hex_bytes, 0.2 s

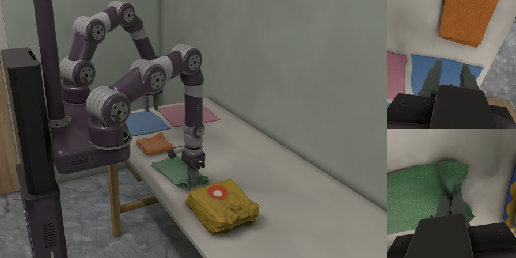R 20 850 1358, 1 100 1, 53 0 -85, 8. L -176 708 1747, 0 100 0, -87 -1 -50, 38. Base. Camera 1648, 1 42 91, 100 -3 0

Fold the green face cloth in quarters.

7FB7F67C4800800800EB5800800800800800800999800800800
